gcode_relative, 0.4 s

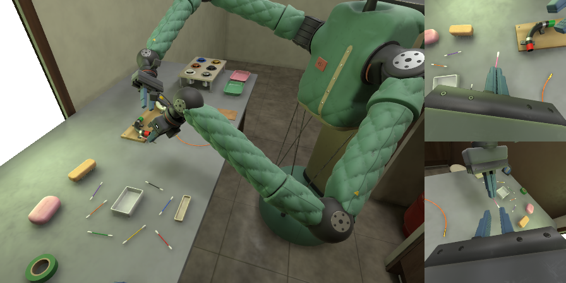R 877 -74 170, 21 86 -46, 77 15 62, 20. L 889 43 113, 54 -36 -76, -76 -60 -26, 1. Camera 930 700 619, -29 -72 -63, -94 35 2

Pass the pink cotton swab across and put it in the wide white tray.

T1 G91 G1 X27.3 Y47.3 Z-28.6 A-9.4 B-1.8 C12.9 S20.0
T2 G91 G1 X0.0 Y-0.1 Z0.0 A0.0 B0.0 C0.0 S0.3
